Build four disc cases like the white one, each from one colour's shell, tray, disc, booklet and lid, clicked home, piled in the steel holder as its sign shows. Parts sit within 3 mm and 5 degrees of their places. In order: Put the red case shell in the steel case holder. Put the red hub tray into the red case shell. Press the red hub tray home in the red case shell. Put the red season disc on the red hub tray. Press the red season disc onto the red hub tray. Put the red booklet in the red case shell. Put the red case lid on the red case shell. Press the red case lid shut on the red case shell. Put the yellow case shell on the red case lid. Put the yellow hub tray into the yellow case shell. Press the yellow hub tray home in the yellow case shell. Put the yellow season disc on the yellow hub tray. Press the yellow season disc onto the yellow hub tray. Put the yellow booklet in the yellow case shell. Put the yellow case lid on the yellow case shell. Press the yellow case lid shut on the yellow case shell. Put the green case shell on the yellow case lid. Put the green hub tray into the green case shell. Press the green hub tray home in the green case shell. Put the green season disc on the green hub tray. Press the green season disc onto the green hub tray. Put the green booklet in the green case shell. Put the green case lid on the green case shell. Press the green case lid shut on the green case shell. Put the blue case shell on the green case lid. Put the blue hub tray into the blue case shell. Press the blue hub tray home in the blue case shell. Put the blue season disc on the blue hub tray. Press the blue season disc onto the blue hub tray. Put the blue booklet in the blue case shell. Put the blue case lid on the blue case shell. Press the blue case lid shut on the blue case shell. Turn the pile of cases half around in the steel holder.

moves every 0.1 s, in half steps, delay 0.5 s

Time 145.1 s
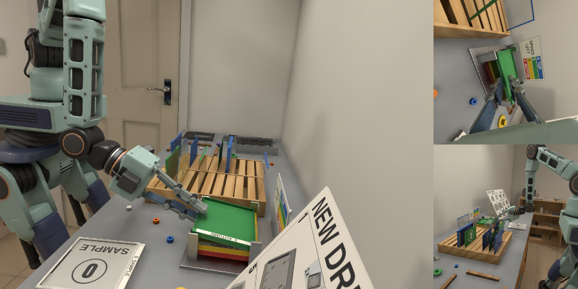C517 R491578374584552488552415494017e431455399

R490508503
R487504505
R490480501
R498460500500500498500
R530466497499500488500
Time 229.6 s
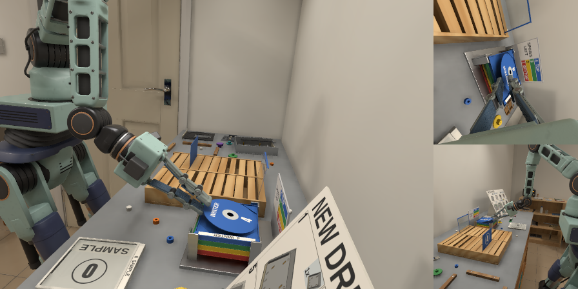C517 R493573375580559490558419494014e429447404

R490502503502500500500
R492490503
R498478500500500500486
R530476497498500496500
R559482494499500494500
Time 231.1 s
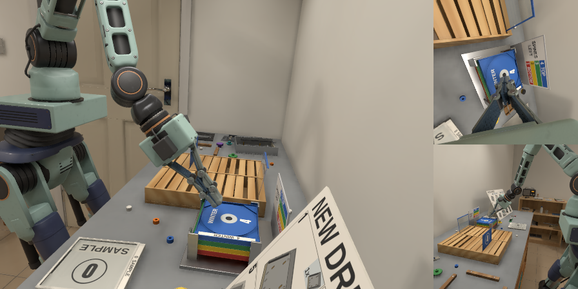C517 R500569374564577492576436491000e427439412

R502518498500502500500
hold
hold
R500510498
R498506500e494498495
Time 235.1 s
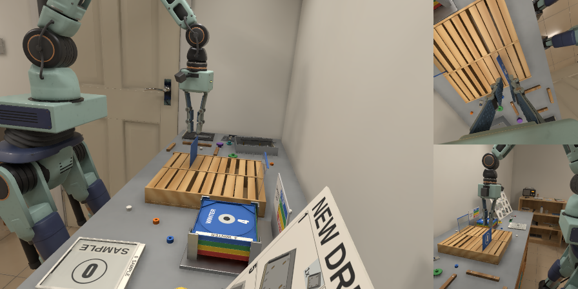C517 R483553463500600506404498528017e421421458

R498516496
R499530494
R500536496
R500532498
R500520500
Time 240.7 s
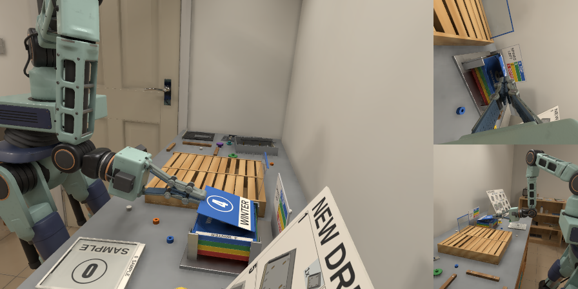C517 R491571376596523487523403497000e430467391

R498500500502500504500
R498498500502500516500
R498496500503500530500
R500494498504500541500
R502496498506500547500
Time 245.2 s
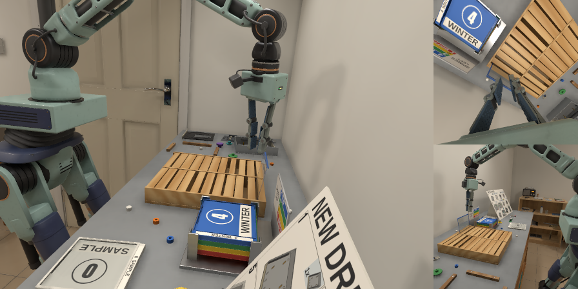C517 R529550415502599510424495564020e450450436

hold
hold
R498514502500500500500
R496528504
R496536504
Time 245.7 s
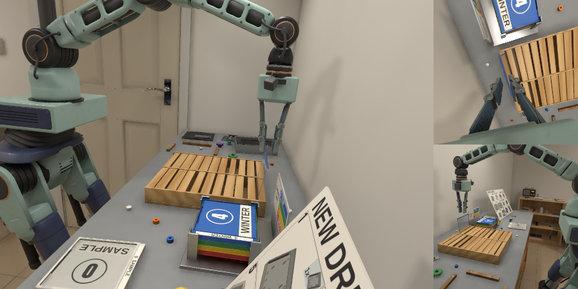C517 R537552419499600500401499514020e455458439

R498532502
R498520502
R496510502500500500494
R490502501
R484500502
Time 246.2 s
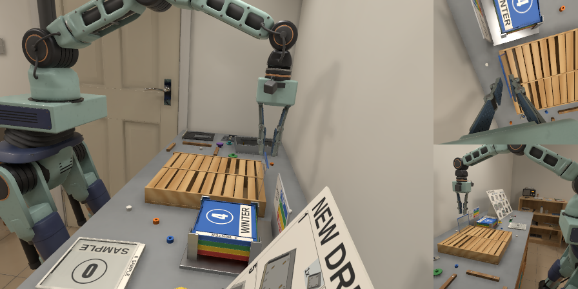C517 R536555419499600500401499513020e455459439

R484498502
R486498503
hold
R498498500500500500486
hold
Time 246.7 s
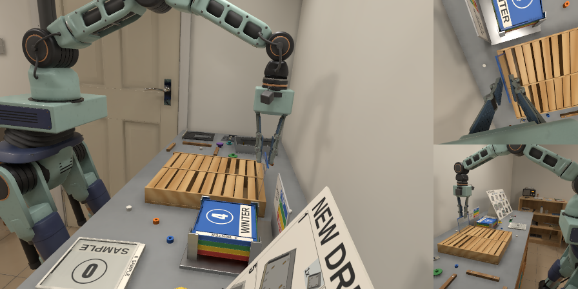C517 R535560419499600500401499513020e456459439

hold
hold
hold
hold
R500468500e495486508
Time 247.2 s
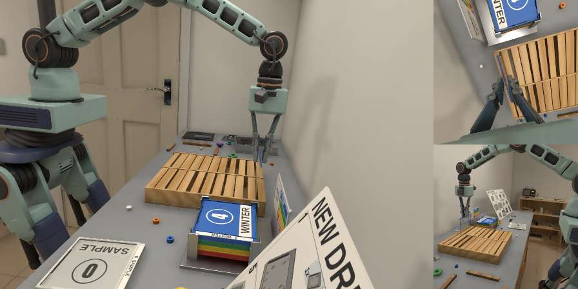C517 R532559420499600500401499513008e454455439

R500430500e487472509
R500396500e479466506
R500380498e478466504
R498380498502508500500e480470502
R494394497504522498500
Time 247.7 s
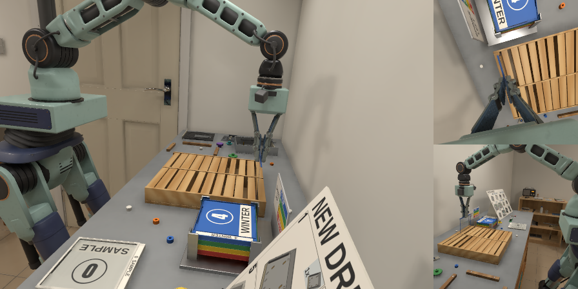C517 R532559420499600500401499513004e454455439

R482426496510546497500
R469456493515568495500
R455472488520578496500
R449476487524578498500
R446484481526578501500
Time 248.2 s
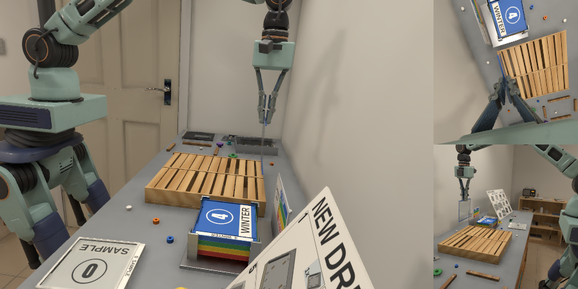C517 R532529420500600501402500518004e448447441

R446490479530576501500
R448494477534574499500
R450498475536574497500
R454504473539572496500
R459506472539570494500
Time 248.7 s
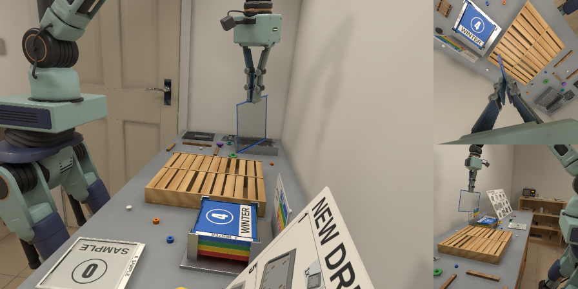C517 R521518417509598515433495574004e437434439

R461510466541570492500e457480486
R463514464543568490500e463486484
R466518461543568488500
R468522457543568488500
R472526453544568486500
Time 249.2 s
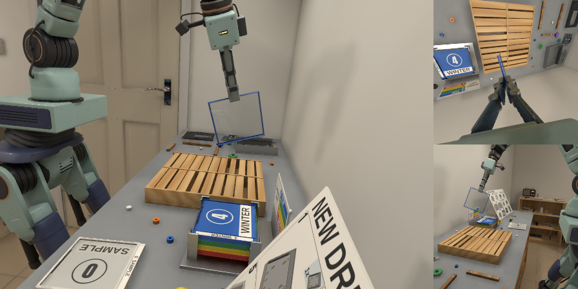C517 R508518410530589534496465594004e422424434

R477532450544566482500
R477542444544566478500
R480554438541566476500
R480576432533562471500
R480598434523556470500
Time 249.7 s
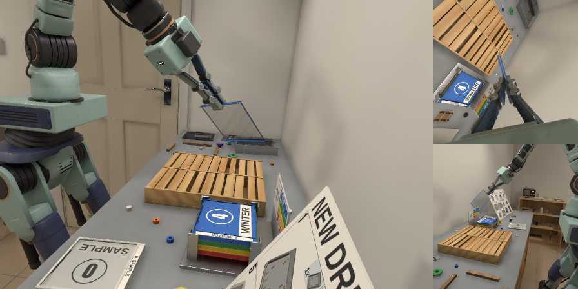C517 R498523400563569536543430558004e411420429

R483614444509544473500e560614399
R488618463496530476500
R492604479490518481500
R495580489489510487500
R496544498493504493500
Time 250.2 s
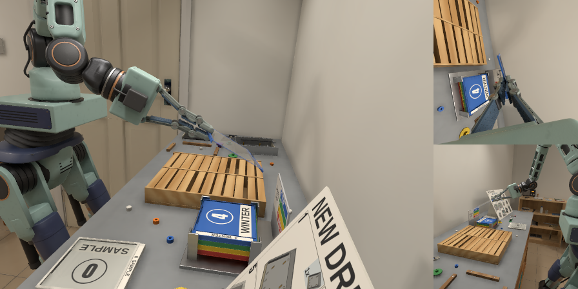C517 R492539384591541509541409500004e412428414

R500514502
hold
hold
R506514499499500490500
R510528499500500482500
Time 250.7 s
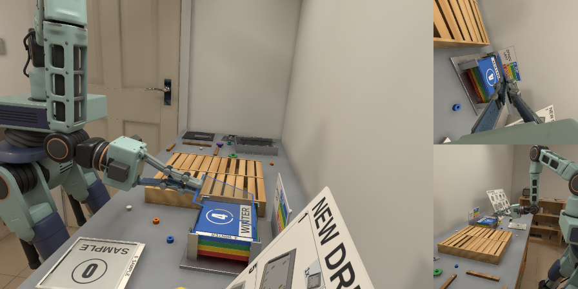C517 R489566376596524488523403497004e425460391

R508530499499500486500
R504522500499500492500
R502514500
R502512498
R502510498
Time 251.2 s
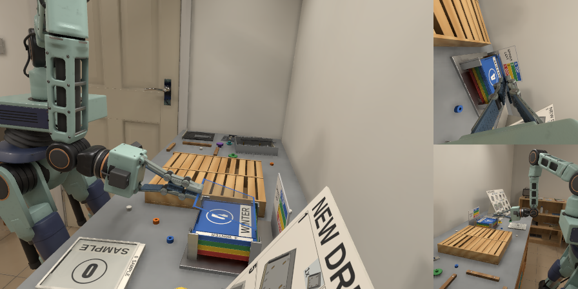C517 R490568376597519488519402498004e426465389

R500508500
hold
R498502500500500500512
hold
R498500500
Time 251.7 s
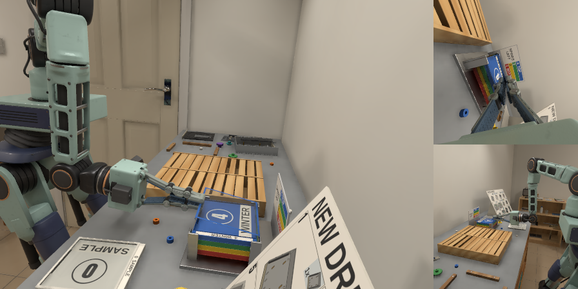C517 R491573376598513488513401499004e427476385

hold
R500498500500500502500
R500496500502500518500
R500494500505500537500
R502492500505500549500
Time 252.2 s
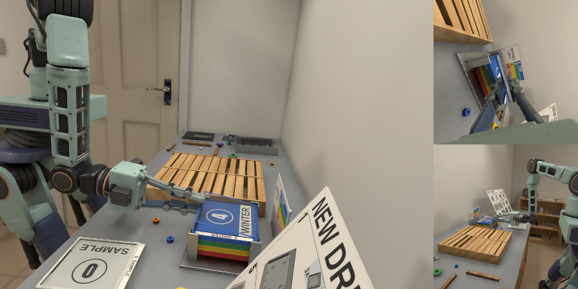C517 R490574376598513488513401499018e427477384

R504494498507502555500
R506496499507502557500
R506498499507500557500
R506500499507500553500
R504502498506500547500
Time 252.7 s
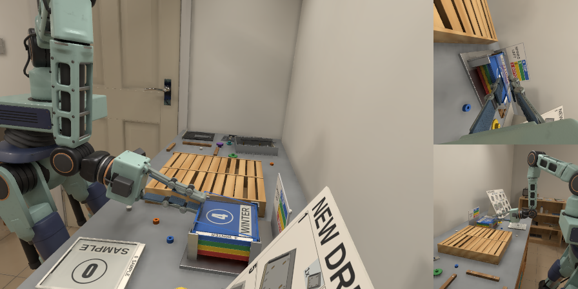C517 R490573376594531488531405497018e428467389

R500504500503500528500
R496508500
R492510503
R490504503
R492490501
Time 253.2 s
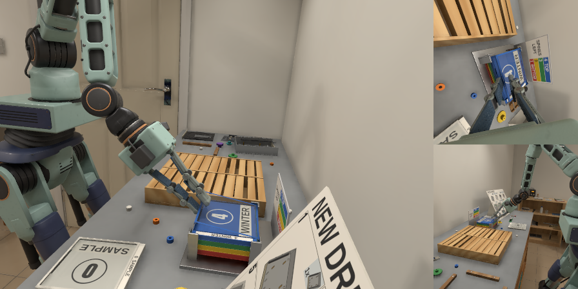C517 R492572376567573491573432491018e427441409

R498480500500498498482
R532478497500498496500e494496497
R563484492499500494500e506508497
R551494495
R518498500500500498500
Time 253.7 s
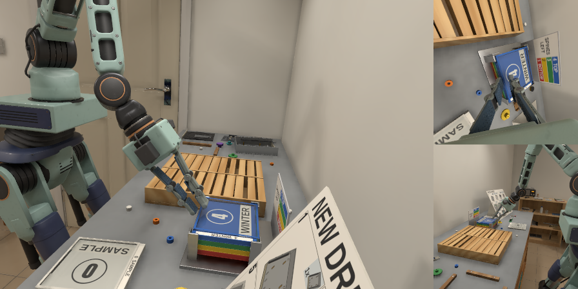C517 R490573376561579492578438490018e426438411

hold
hold
R500500498
hold
hold
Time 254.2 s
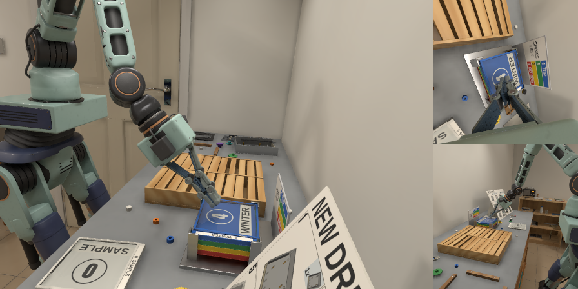C517 R499570375564577492576436491000e426438411

hold
R528516499
R551532497
R538532500
R512518499
R500506500
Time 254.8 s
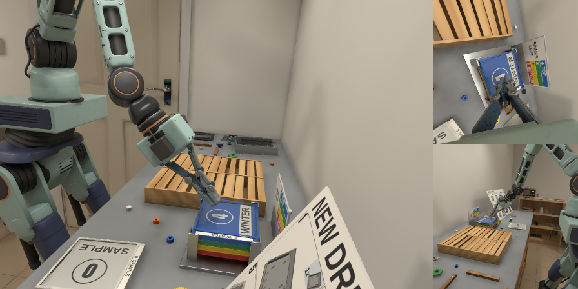C517 R499569375564576492576436491000e426438411

hold
R498504498
R494504497
R492504497
R492504497
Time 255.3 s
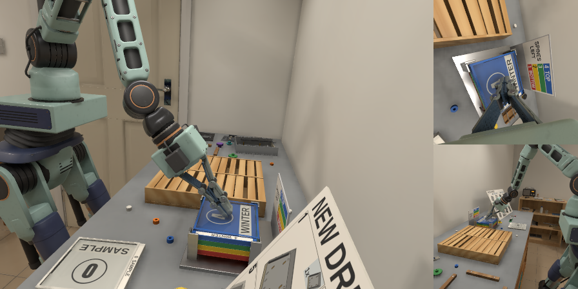C517 R506575375564576492576435491000e431444410

hold
R496502498
R496496498
R494486499
R478472504
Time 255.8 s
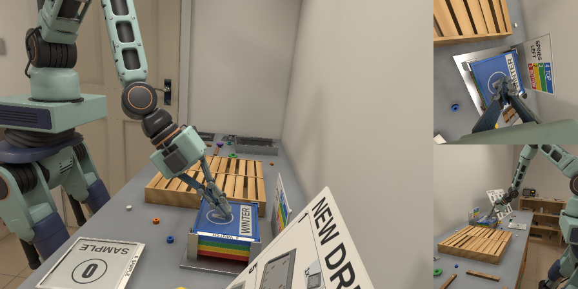C517 R505575374564576492576435491000e431444410

R463468506
R472478503
R492494503
hold
hold
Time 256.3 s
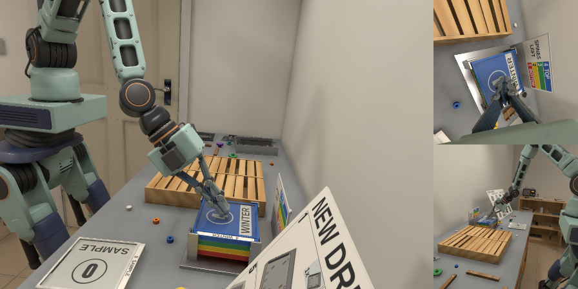C517 R504573374564576492576436491000e430443410

R524516496
R545534494
R538542498
R516536498
R502524498
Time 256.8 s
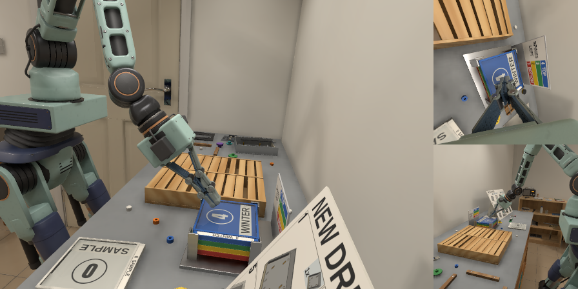C517 R499570375564576492576436491000e426438412

R504526496
hold
R502524498
R500514498
R498504498
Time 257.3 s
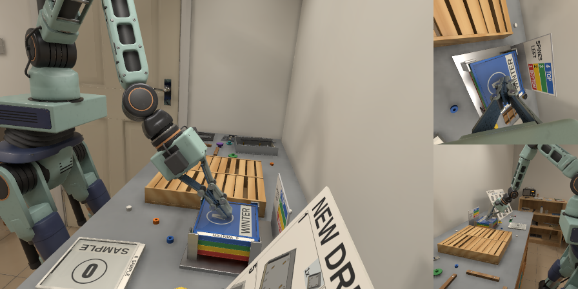C517 R506576374565576492575435491000e432445410

R496504496500500502500
R497504494
hold
hold
R498492496e490492497
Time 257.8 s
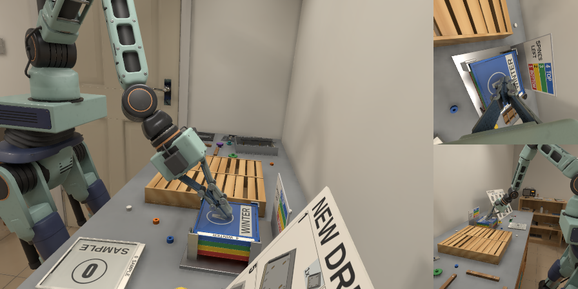C517 R506576374565576492575435491000e433446410

R500474500500504502500
R502454502508514501500
R502444504518528500500
R502456504530548497500
R503468508543562494540
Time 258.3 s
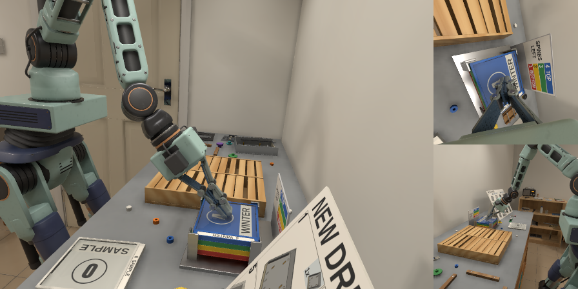C517 R506576374564576493576435491000e432445410

R501474514553564491540
R492474517555558489540e445488463
R486464519560550484540e419492444
R482454520560540480540
R480454516548520485540
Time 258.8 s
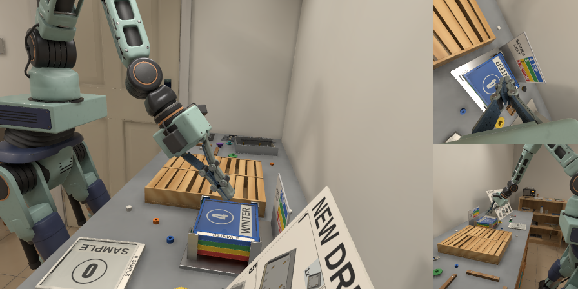C517 R506564375562577488568439460000e425437412

R485456511535502487540
R487468507526488497540
R487482509519472512540
R489498505508456525540
R498518496492444537529
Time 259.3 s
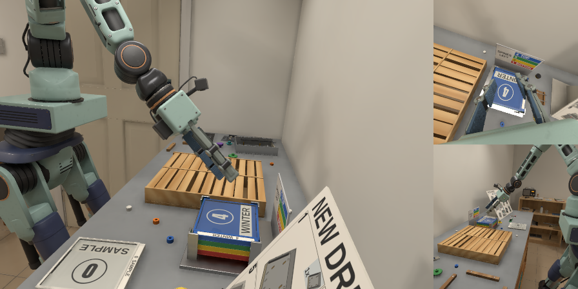C517 R504555380568573498530469410059e409434403

R508536483478438544500
R520550476466438543500
R527562472458438540500
R531574473453438534500
R531578475455440528500
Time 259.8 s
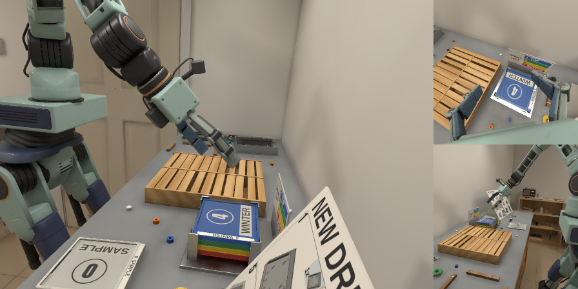C517 R500549381558577525553488416130e408433403

R522572484462448520500
R513556491473462513500
R506528497485480505500
hold
R500500500500500500500
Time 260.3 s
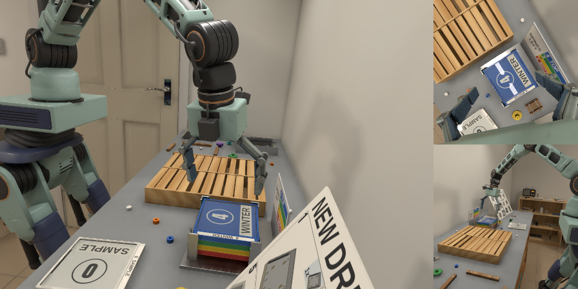C517 R505562375514597517591494458138e436449410

hold
hold
hold
R502510502
R502518502500498502500
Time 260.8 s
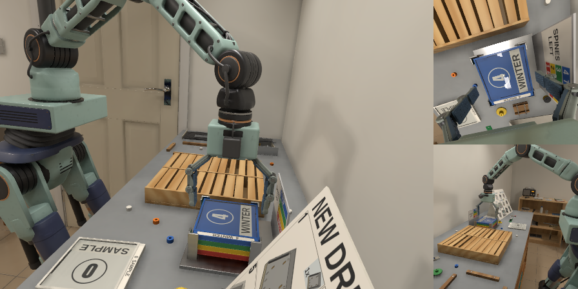C517 R508574372500600500599500487138e446458415

R502528500
R500534498
R500544500
R500550500
R500548500
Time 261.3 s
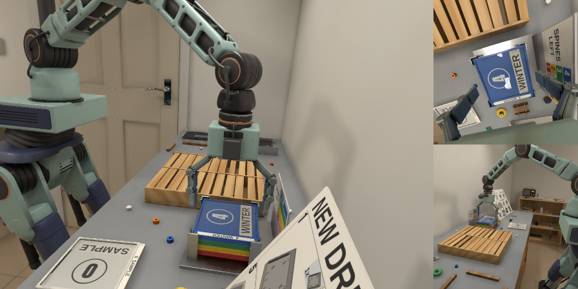C517 R508575372500600500599500487138e446459415

R500536500500500500480
R500518500
R500506500
hold
hold
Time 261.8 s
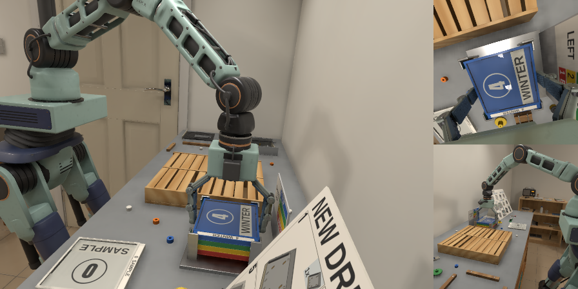C517 R508586372499600500599501488138e449466414

hold
hold
hold
R498498502
R498492504
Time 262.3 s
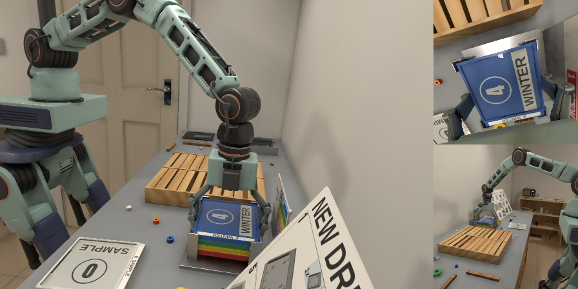C517 R509590372499600500599501488129e450469413

R500468504
R502442500
R500426500
R500430500500498500500
R500454500500484500500
R498480500500466500500
R494496499500440500500
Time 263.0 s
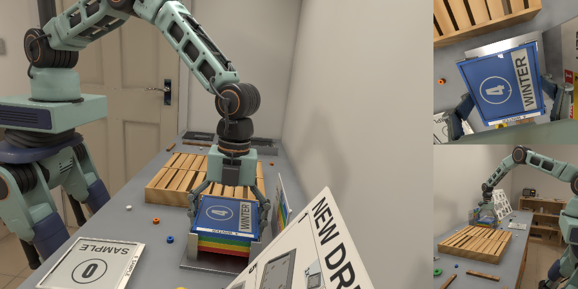C517 R508586373499600500599501488128e449467414

R494494499500418500500
R492492501500408500500
R494492501500410500500
R496494500500410500500
R496494500500408500500
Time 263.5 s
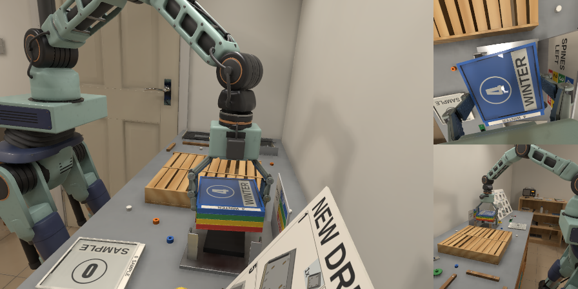C517 R508574373499600500600501506128e446459415

R496496500500410500500
R496496500500408500500
R498496500500408500500
R502496500500408500500e483508472
R502496500500408500500
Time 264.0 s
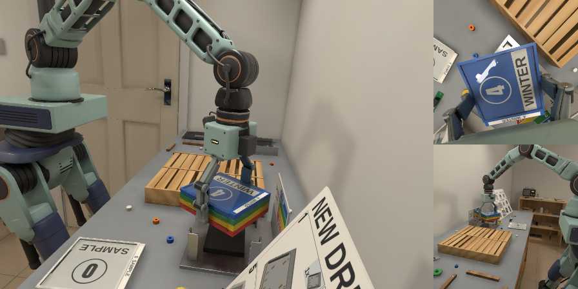C517 R506574373499600500559501581128e442457410

R502498498500408500500
R504498500500408500500
R506498501500408500500
R508498499500408498500
R508500499500412498500
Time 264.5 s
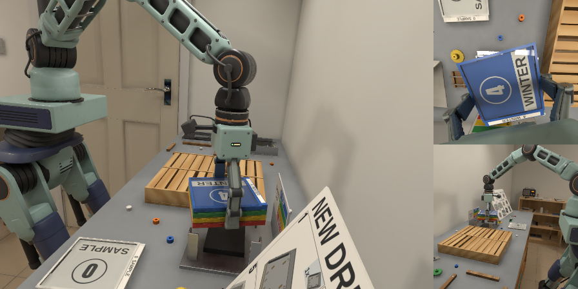C517 R506574373499600500475500597128e437458403

R504500498498434500500
R502498500498454500500
R502496500500478500500
hold
R500496500500500500500
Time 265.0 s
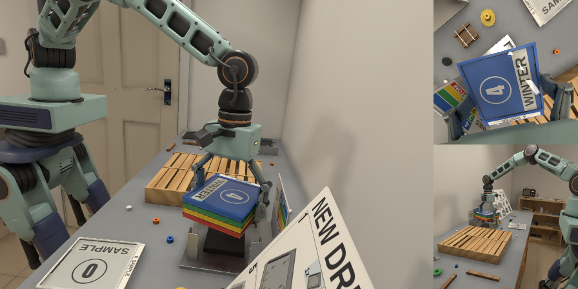C517 R508574373499600500409499541128e435462398

hold
R500496500500498500500
hold
R500498504
R499500508502500500500
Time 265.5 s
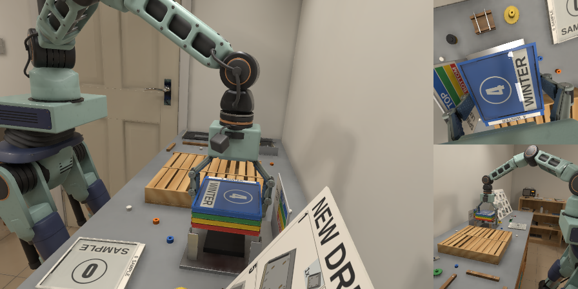C517 R508575373499600500401499513128e434464396

R499506508
R500512504
R500514502
R500510500
R500506500
